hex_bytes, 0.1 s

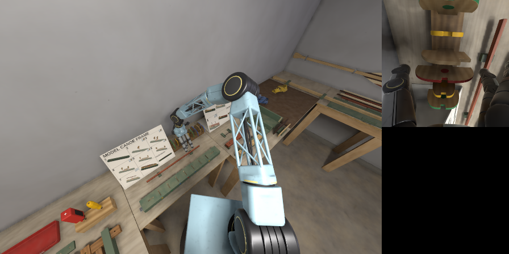R -92 876 644, -1 100 -1, 62 0 -78, 152, tips 0 -93 176, 30 125 157, 0 90 178, -30 125 157. Base. Camera 952, 0 74 67, 100 0 0

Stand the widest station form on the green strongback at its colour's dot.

80280780880B8098000008008008008008008008007F4800800800800800800800
